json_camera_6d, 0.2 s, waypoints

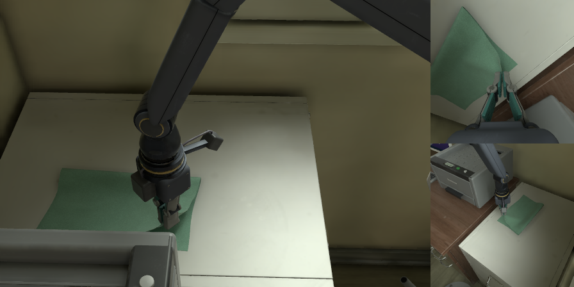R -76 119 829, 0 70 72, 66 54 -52, 2. Camera 739, 0 -70 -72
{"arm": {"position": [-0.076, 0.119, 0.829], "rotation": [0.754, -0.471, 0.458, 0.657, 0.542, -0.525], "gripper": 0.002}}

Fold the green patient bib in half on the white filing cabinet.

{"arm": {"position": [-0.072, 0.137, 0.838], "rotation": [0.751, -0.473, 0.461, 0.660, 0.538, -0.524], "gripper": 0.002}}
